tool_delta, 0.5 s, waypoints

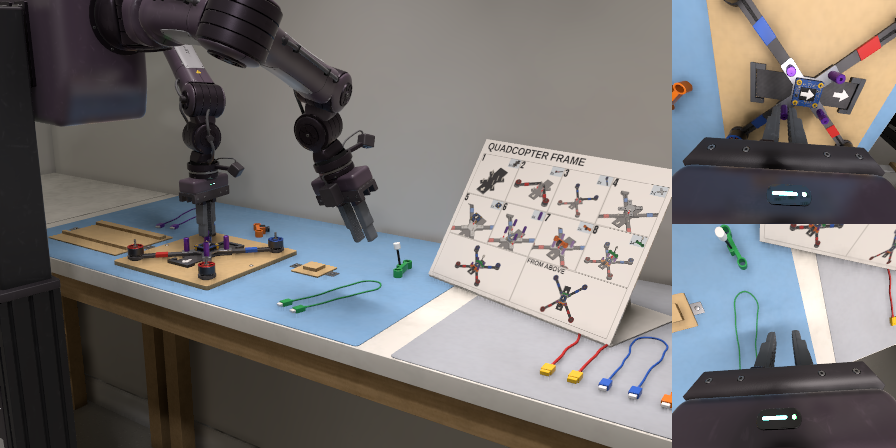R 49 363 1258, 38 92 4, 67 -25 -70, 22. L -288 438 1557, 0 100 1, -54 1 -84, 10. Base. Camera 494, 0 26 96, 100 1 0

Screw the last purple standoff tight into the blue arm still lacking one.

R500500500 L500500501500500631490 B500500500
